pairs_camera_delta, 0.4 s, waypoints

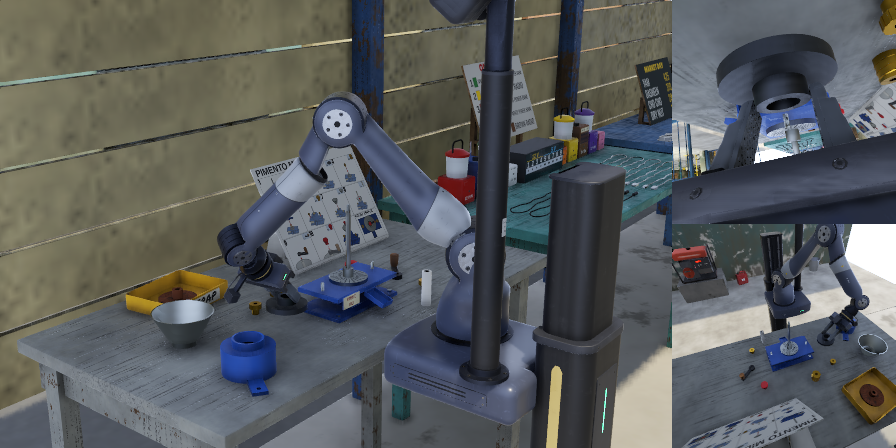R -112 156 1983, 40 51 77, -83 -16 54, 43. Base. Camera 817, -1 -96 -29

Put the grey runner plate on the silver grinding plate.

position x=+49 y=-143 z=+17 rotation rx=+0.4 ry=+0.6 rz=-0.3 grip=-10 | base forward=+0 left=+0 turn_left=+0.0
